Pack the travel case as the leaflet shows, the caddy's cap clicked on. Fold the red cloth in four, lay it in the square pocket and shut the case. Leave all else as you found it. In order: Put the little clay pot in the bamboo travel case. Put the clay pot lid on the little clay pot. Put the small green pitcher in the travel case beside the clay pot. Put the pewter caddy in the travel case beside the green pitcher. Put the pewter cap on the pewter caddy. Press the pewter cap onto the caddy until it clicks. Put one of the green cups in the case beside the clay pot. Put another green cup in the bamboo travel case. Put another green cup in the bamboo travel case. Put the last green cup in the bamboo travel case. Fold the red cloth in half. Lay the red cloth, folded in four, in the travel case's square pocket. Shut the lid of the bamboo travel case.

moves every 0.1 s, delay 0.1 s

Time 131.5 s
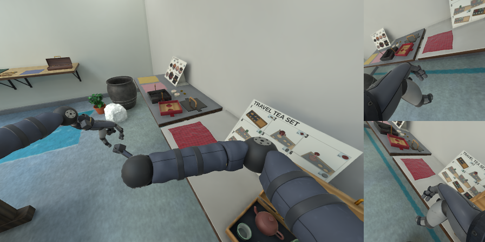C536 R479615324487598512558498581050t515514624i524579625m506579626r490540566l479539559e550572308 L418616369516598492441503419046t515483624i524422625m507423625r490460566l479461560e372560279

B500500563
R501500500 L501499500 B500500557
B500500551
B500500544
L501500501 B500500536
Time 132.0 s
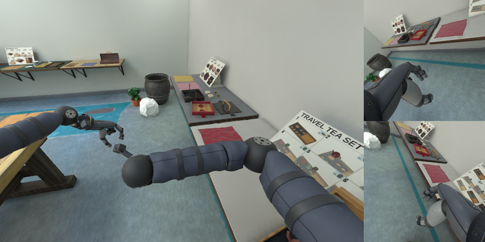C536 R479615324487598512558498581050t515514624i524579625m506579626r490540566l479539559e550572308 L418616369516598492441503419046t515483624i524422625m507423625r490460566l479461560e372560279

R501500500500501500500 B500500528
R502500500 B500500520
L502500500 B500500512
B502500505
B509500501
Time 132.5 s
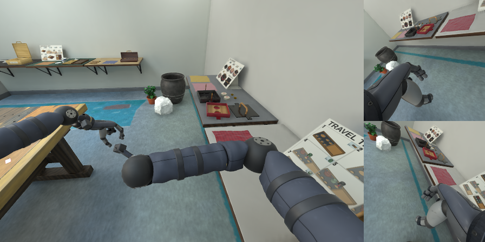C536 R480616324487598512559498581050t515514624i524579625m506579626r490540566l479539559e550572308 L419616369516598492441503419046t515483624i524422625m507423625r490460566l479461560e372560280

L501500501 B521500499
B534500499
B546500499
B555500500
B561500500
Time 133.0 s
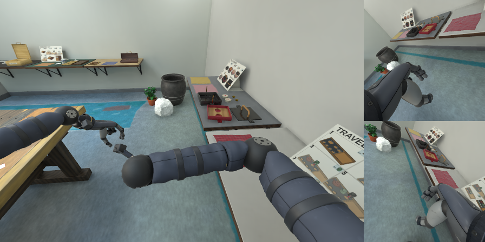C536 R480615325487598513559497581050t515514624i524579625m506579626r490540566l479539559e550572309 L419616369516598492441503419046t515483624i524422625m507423625r490460566l479461560e372560281

B564500500
B564500500
B561500500
B554500500
B545500500
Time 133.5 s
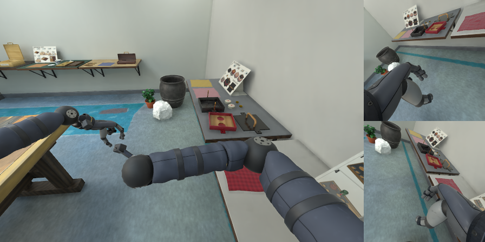C536 R479616324487598512559498581050t515514624i524579625m506579626r490540566l479539559e550572308 L419616369516598492441503419046t515483624i524422625m507423625r490460566l479461560e372560279

B534500500
B522500500
B509500499
B501500494
B499500484
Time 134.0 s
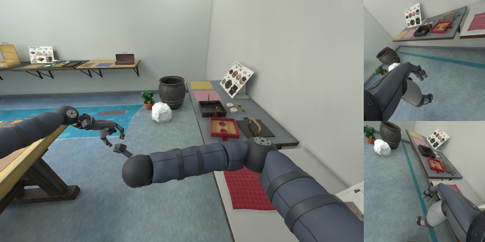C536 R479616324487598512559498581050t515514624i524579625m506579626r490540566l479539559e550572307 L419617369516598491441502419046t515483624i524422625m507423625r490460566l479461560e372560279

B499500473
R502501502 L502501502 B500500463
R503501502 L503501503 B500500453
L502500501500501500500 B500500445
B500500438
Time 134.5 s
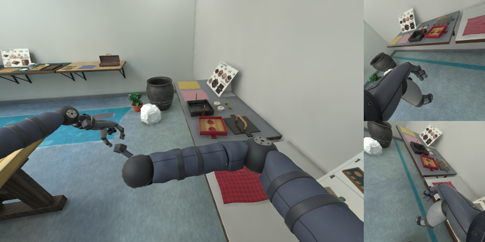C536 R480616324487598512559498581050t515514624i524579625m506579626r490540566l479539559e550572308 L419616369516598492441503419046t515483624i524422625m507423625r490460566l479461560e373560280

R501499499 L501499499 B500500432
B500500426
L501500501 B500500421
B500500419
B500500418
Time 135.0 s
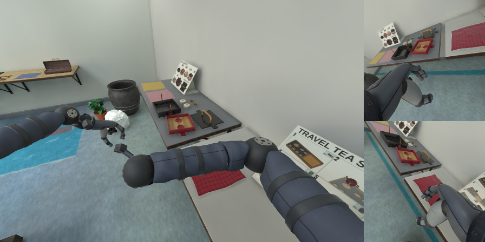C536 R480616324487598512559498581050t515514624i524579625m506579626r490540566l479539559e550572308 L419616369516598492441503420046t515483624i524422625m507423625r490460566l479461560e373561280

L501499499 B500500418
B500500419
B500500423
B500500427
B500500433
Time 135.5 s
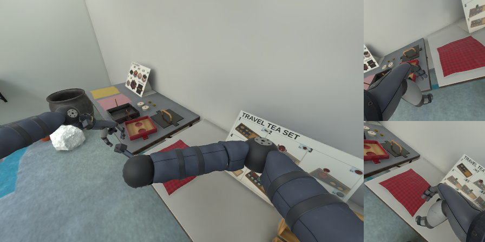C536 R480616324487598512559498581050t515514624i524579625m506579626r490540566l479539559e550572308 L420616369516598492441503420046t515483624i524422625m507423625r490460566l479461560e373560280

B500500440
B500500448
L499500499 B500500456
L498500499 B500500466
B500500476
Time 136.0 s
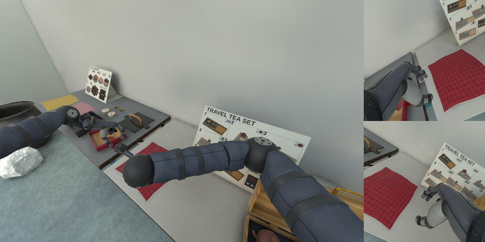C536 R480615324487598512559498581050t515514624i524579625m506579626r490540566l479539559e550572308 L419616369516598492441503420046t515483624i524422625m507423625r490460566l479461560e372560280

R499500499 B500500487
R498500499 L498500499
hold
hold
hold
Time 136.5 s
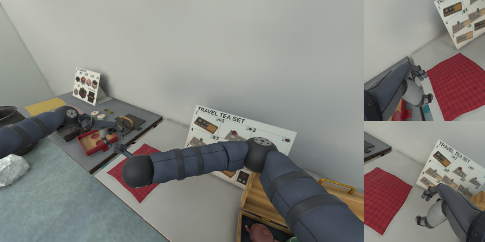C536 R480616324487598512559498581050t515514624i524579625m506579626r490540566l479539559e550572308 L419616369516598492441503419046t515483624i524422625m507423625r490460566l479461560e372561280

hold
R497509507t500502500i500498500m500498500e498498500 L503510503
R493520515t501505500e496499500 L505521507
R489530524t500502500 L508532511
R486536530t501505499i500497499m500497499 L510539514500499500500
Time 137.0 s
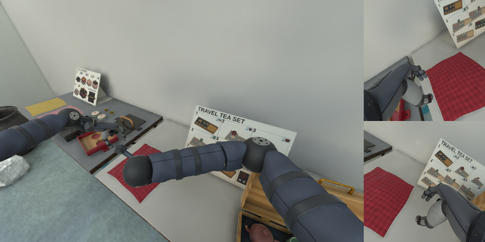C536 R478620328487598512559498581048t515515625i524578625m506578626r490540566l479539559e549572309 L420621371516598492441503420046t515483624i524422625m507423625r490460566l479461560e374562282

R485540533500499500500t500499500i500499500m501500500e486522493 L511543514
R486542531e485532489 L509544512
R490545523i500501500m500501500e487539486 L506544508
R494545514i500501500e490537485 L504541504501499501500
R497538507e493531486 L502533502
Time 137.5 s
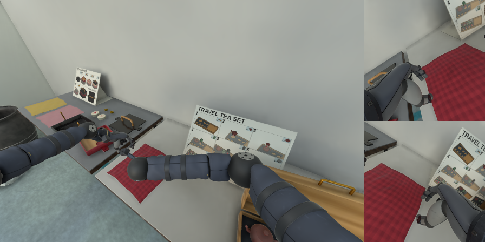C536 R471641343487599512559498581045t515517624i524577625m507577625r490540566l479539559e542585304 L424643377516598491441503419046t515483624i524422625m507423625r490460566l479461560e382573290

R499528501e496525487 L500524501
R500520499e498517491 L500517500500500500500
R500515499 L501512499
R500508500 L500507499
hold
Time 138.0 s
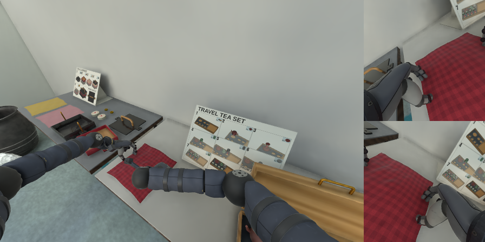C536 R471655345487598512559498581046t515516624i524577625m506577625r490540566l479539559e539596299 L425655377516598492442503419046t515483624i524422625m507423625r490460566l479461560e386579292

R501504500
Rm500500501 Lt500501500
R501504500500500499500t500504500i500496500m500497501 Lt500496500i500504500m500504500
Rt500505500i500495500m500496500 L500503500t500495500i500505500m500505500
R500503500m500495500 L500504500i500505500
Rt500505500i500495500m500495500 Lt500496500i500505500m500505500
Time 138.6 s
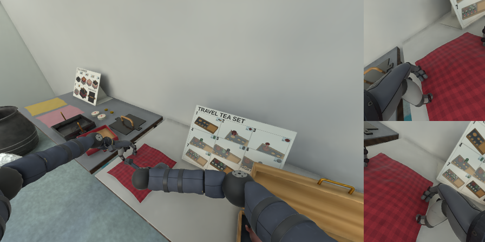C536 R471655345487598513558497581042t515518624i524574625m506575625r490540566l479539559e539596299 L425655378516598492442503419041t515481624i524425626m507426625r490460566l479461560e386579292

Ri500496500m500496500 Lt499496500i500505500m500505500
Rt500504500i500496500m500496500 Li500505500m500505500
Rt499504500i500496500m500496500 Lt499496500i500505500m500505500
Rt499505500i500496500m500496500 Lt499495500i500505500m500505500
Rt499505500i500496500m500496500 Li500505500m500505500
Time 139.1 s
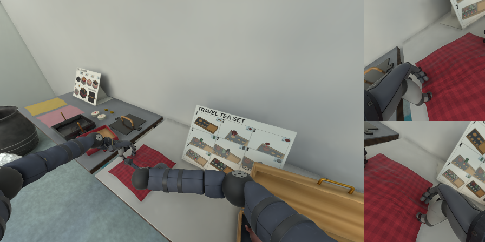C536 R470655345487598513558497581031t516523624i524568625m506569625r490540566l479539559e539596299 L425655378516598492442503419030t516478624i524433626m507433625r490460566l479461560e386579292

Rt499505500i500496500m500496500 Lt499495500i500506500m500505500
Rt499505500i500496500m500496500 Lt499495500i500506500m500505500
Rt499505500i500495500m500496501 Lt500495500i500506500m500505500
Rt500505500i500495500m500496501 Lt500494500i500506500m500505500
Rt500505500i500495500m500496500 Lt500494500i500506500m500505500
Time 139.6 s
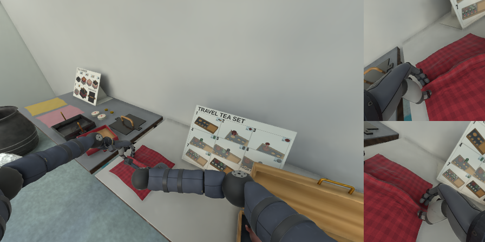C536 R470655345487598513558497581018t515529625i524562625m506563625r490540566l479539559e539596299 L425655378516598492442503419016t515472625i524441626m507440625r490460566l479461560e386579292

Rt500505500i500495500m500495500 Lt499494500i500506500m500505501
Rt499505500i500495500m500496500 Lt499494499i500506499m500504500
Rt499505500i500495500m500496501 Lt499494500i500507499m500505500
Rt499506500i500495500m500496501 Lt500494500m500505500
Rt500507499i500495499m500495500 Lt500494500m500505500
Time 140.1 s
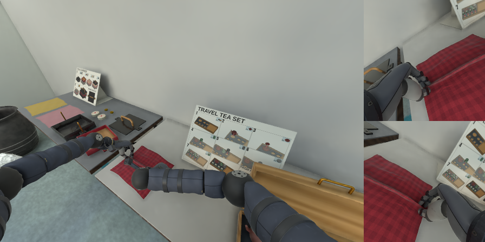C536 R470655345487598513558497581006t515535625i524554626m507557625r490540566l479539559e539596299 L425655378516598492442503419003t515466625i524449626m507447625r490460566l479461560e386579292

Rt500507499i500494499m500495500 Lt500498499m499506500
Rt500508499m500499500 Lt501480493i497508497m499508496r500500498l500500498
Rt501519493i497492497m499493496r500500499l500500499 Lt503466485i494515493m498515491r500500497
Rt503535484i494485493m498485492r500500497l500500497 Lt505455476i493520490m497519487l501500497
Rt505544475i492479490m498480489 Lr500500497l501499497
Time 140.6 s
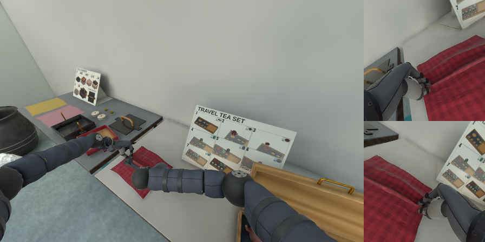C536 R470655345487598513558497581000t516538626i525551626m507554625r490540566l479539559e539596299 L425655378516598493442503419000t516465625i525452625m506451625r490460565l478461559e386580292

Rt505541476i494479489r500500497 Li492519490r500500497
Rm498483490r500500497l501501498 Lt505457476i492520489r500500497l501500498
Rl501501498 Lr500500497l500500498
Rm499483490r500500497l501501498 Lm498515490l500500498
Rr500500497l500500498 Lr500500497l500500498
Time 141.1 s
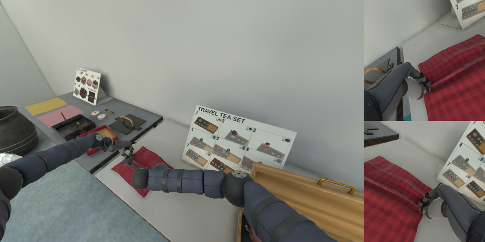C536 R470655345487598513558497581000t516541625i524551626m506551624r490540561l479540555e539596299 L425655378516598492442503419000t517463625i525451625m506454624r490460561l479460555e386579292

Rl500500498 Li491521490l500499498
Rr500501497l500500498 Lr500499498l500499498
Rl500501498 Ll500499498
Lt504456476m498516490r499499499
Rr499501499 Lr499499499l500499499
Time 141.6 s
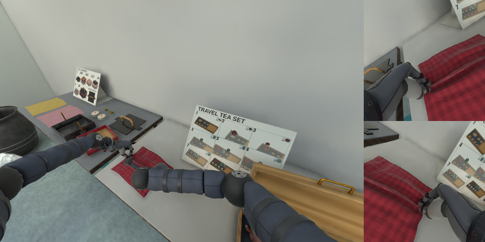C536 R470655345487598513558497581000t516541625i524551626m506551624r491541557l479541552e539596299 L425655378516598492442503419000t517463625i525451625m506454623r490459557l478459552e386579292

Rl500501499
Rr499502499 Lr500499499
Lr500498499
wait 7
R501494501 L500495499
R500485502 L500485499
R497476503 L503475498t504459478i492519490m498515490
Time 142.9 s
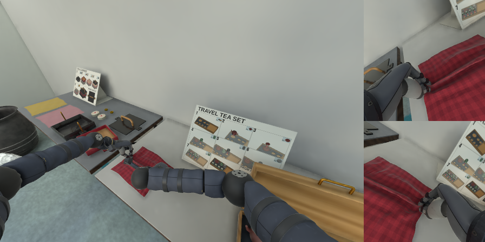C536 R470653344488598512558497581000t516541625i524551626m506551624r490543556l478542551e539596299 L425654377516598492442503419000t517463625i525451625m506455624r490457556l478458551e385579291

R494470504 L507468495t502466484i493516492m499511493r500500499l500500499e489479494
R492460505 L509460493t501474490i495512495m499507496r500499499e488475494
R492453505 L510453492r500500499e487473491
R497450497e500470512 L509450488t501470488i494514494m499509495
R504453485e508461515 L509452483t502466485i494516493m500511494l500500501
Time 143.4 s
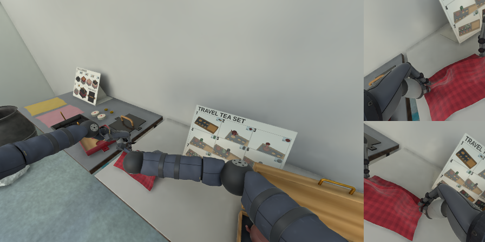C536 R467634347487598512558497581000t516541625i524551626m506551624r490543556l478542551e537588302 L429634374516598492442503419000t517463626i525451625m505455624r490456555l478458550e380568288

R514466470e517471512 L510466472t503462482i493518492m499513492r500500501
R521481458e521482508 L512481464t503459478i492520490m497515490
R525494454e522489506 L510493463t505456475i492522489m498516489l501500500
R524500456e519497503 L508498468i492521489
R520502465e513504500 L507501474
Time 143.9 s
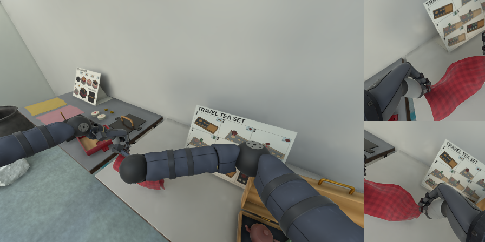C536 R476621328487598513558497581000t516541625i524551626m506551624r490543556l478542551e546575308 L434621358515599492442503419000t517463626i525451625m506454624r490457556l478458551e371560278

R514502474e508502500 L507501479
R508502486e505498501 L505501488t503463481i493518491m498513491r500500499
R503501495 Lt501470487i494515493m499510494l500500499
Lt500476491i496512495m499507496
Li495512495
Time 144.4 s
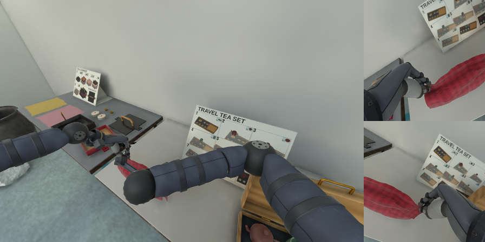C536 R481622319487598513558497581000t516541625i524551626m506551624r490543556l478542551e550575308 L436622351516598492442503419000t518462626i526451625m506454624r490457555l478458550e368559272

Ll500500501
hold
hold
hold
hold
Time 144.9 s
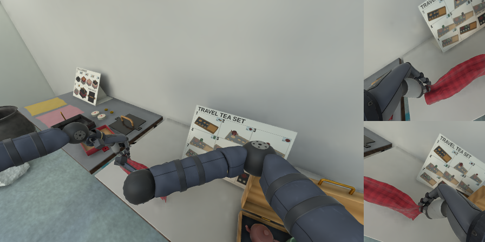C536 R481622319488598512558497581000t516541625i524551626m506551624r490543556l478542551e550575308 L436622351516598492442503419000t517462626i525450626m503455624r490457555l478458551e368559272

hold
hold
Lr500500501
hold
hold
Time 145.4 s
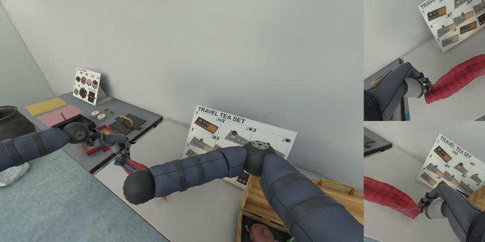C536 R481622319488598512558497581000t516541625i524551626m506551624r490543556l478542551e550575308 L436622351516598492442503419000t517462626i525450626m503455624r490457556l478458551e368559272

hold
hold
hold
hold
hold
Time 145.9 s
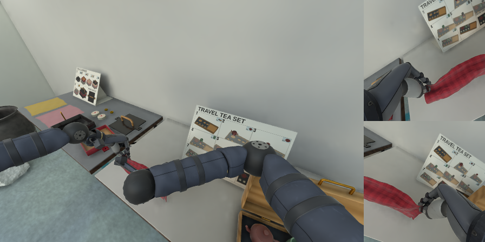C536 R481622319488598512558497581000t516541625i524551626m506551624r490543556l478542551e550575308 L436622351516598492442503419000t517462626i525450626m503455624r490457556l478458551e368559272

hold
hold
hold
hold
hold
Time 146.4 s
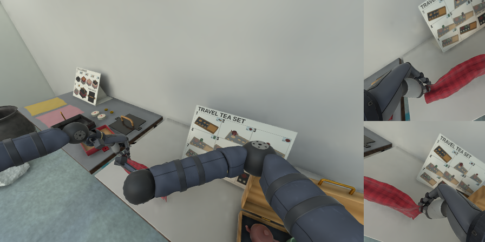C536 R481622319488598512558497581000t516541625i524551626m506551624r490543556l478542551e550575308 L436622351516598492442503419000t517462626i525450626m503455624r490457556l478458551e368559272

hold
hold
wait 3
R495500503 L505500496
R490499506 L510499493
R488499508 L511499492
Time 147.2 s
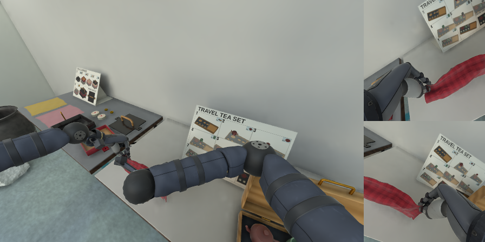C536 R480622319488598512558497581000t516541625i524551626m506551624r490543556l478542551e549575308 L436622350516598492442503419000t517462626i525450626m503455624r490457556l478458551e368559272

R489500507 L510500492
R494500505 L507500495
hold
R505499497 L496500503
R510500493 L491500506
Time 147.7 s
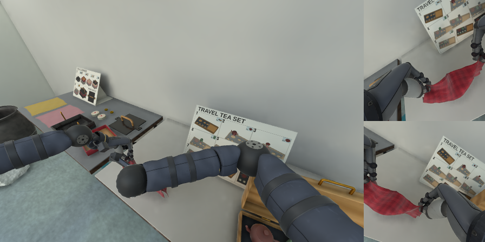C536 R476622322488598512558497581000t516541625i524551626m506551624r490543556l478542551e546575308 L441622348516598492442503419000t517462626i525450626m503455624r490457556l478458551e368559272

R512500491 L488500508
R511500492 L489500508
R507500495 L493500505
hold
hold
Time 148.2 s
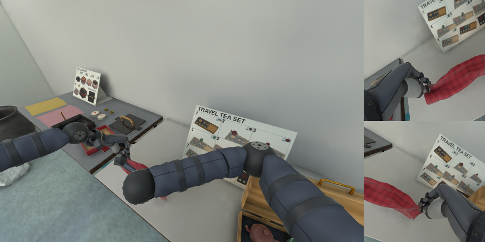C536 R480622319487598513558497581000t516541625i524551626m506551624r490543556l478542551e550576308 L436622351516598492442503419000t517462626i525450626m503455624r490457556l478458551e368559272

hold
hold
hold
hold
hold
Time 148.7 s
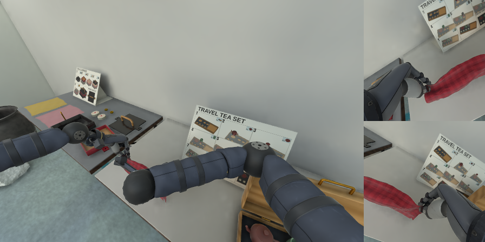C536 R480622319488598512558497581000t516541625i524551626m506551624r490543556l478542551e550576308 L436622351516598492442503419000t517462626i525450626m503455624r490457556l478458551e368559272

hold
hold
hold
hold
hold
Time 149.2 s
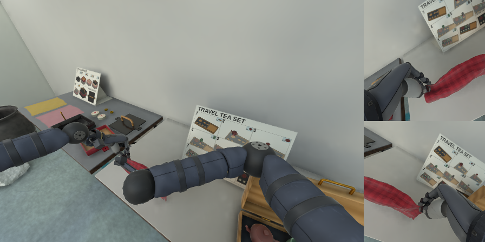C536 R480622319488598512558497581000t516541625i524551626m506551624r490543556l478542551e550576308 L436622351516598492442503419000t517462626i525450626m503455624r490457556l478458551e368559272

hold
hold
hold
hold
hold
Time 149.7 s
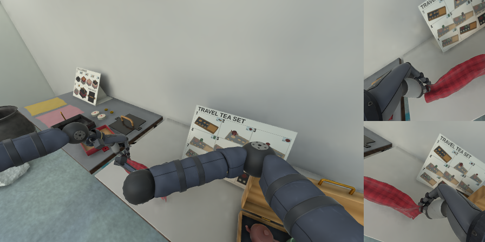C536 R480622319488598512558497581000t516541625i524551626m506551624r490543556l478542551e550576308 L436622351516598492442503419000t517462626i525450626m503455624r490457556l478458551e368559272

hold
hold
R505507506 L506507506
R511514513e513493502 L511514513
R516517521e517488503 L515517520
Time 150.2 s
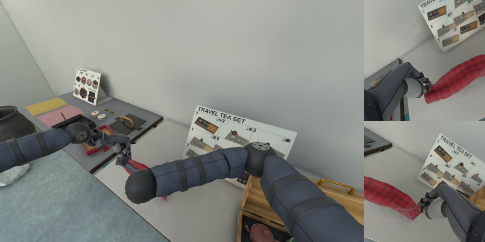C536 R482624321488598512558497581000t516541625i524551626m506551624r490543556l478542551e551576308 L437624353516598492442503419000t517462626i525450626m503455624r490457556l478458551e369560274

R518516525e520491502 L517516525
R518516526e520498500 L518516526
R518515525e519501499 L518516525t501475489i495513494
R517518523e517504498 L517518523t501476491i495513495
R516522521e514507497 L516521522t501475489
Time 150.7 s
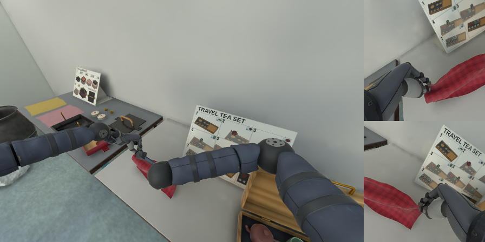C536 R491632333488598512558497581000t516541625i524551626m506551624r490543556l478542551e560573308 L446633365516598492442502419000t517462626i527450626m503455624r490457556l478458551e378564287

R514524520e512512496 L514524520t500477491i493511496
R513526519e511516495 L513526519t500475490i493512495
R513527518 L513526518t500476490
R514525519 L513525519t501475490
R515523520 L514524520t502471487i495515493m502508495
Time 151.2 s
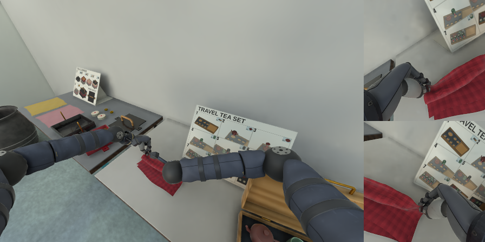C536 R499646344488598512558497581000t516541625i524551626m506551624r490543556l478542551e567579306 L454646375516598491442502419000t516462625i525450626m503456624r490457556l478458551e389571297

R515520521 L515520522t502472488i495514494r499500499
R515515521 L515515521t502471487i496515493
R513510518 L513510519t502472488
R508505510 L507505511t502476491i501514495m501506497
Lt500477491i498513495
